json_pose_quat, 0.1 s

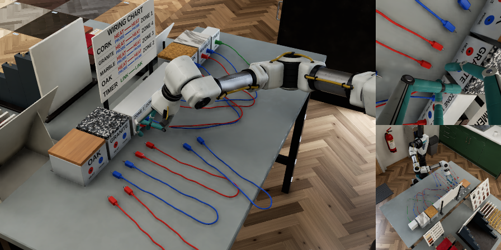R 731 -182 82, 45 -8 -89, 88 -15 46, 39, tips 0 37 173, 18 10 199, -17 10 199. Base. Camera 246 740 936, 28 -73 -62, -93 -36 0
{"arm": {"position": [0.731, -0.182, 0.082], "rotation": [0.181, 0.745, 0.625, 0.150], "gripper": 0.039, "thumb": [0.000, 0.037, 0.173], "index": [0.018, 0.010, 0.199], "middle": [-0.017, 0.010, 0.199]}, "base": [0.000, 0.000, 0.000]}

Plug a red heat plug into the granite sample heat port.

{"arm": {"position": [0.725, -0.148, 0.073], "rotation": [0.183, 0.757, 0.610, 0.146], "thumb": [0.000, 0.037, 0.172]}}
